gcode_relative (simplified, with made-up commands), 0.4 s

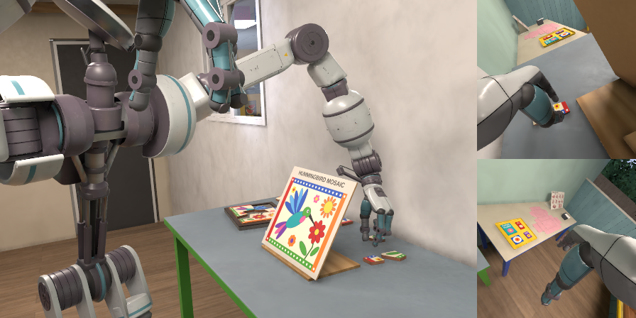R 648 -244 542, 0 0 -100, 100 0 0, 119, tips 21 -14 152, 30 130 154, 6 130 155. L 477 620 71, -13 -21 -97, -88 47 1, 13, tips 21 -34 153, 23 -81 154, 9 -54 93. Base. Camera 969 -515 538, -66 73 -16, 75 66 -6

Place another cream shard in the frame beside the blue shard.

T2 G91 G1 X7.5 Y-7.8 Z-19.6 A0.0 B0.2 C-0.6 S13.5
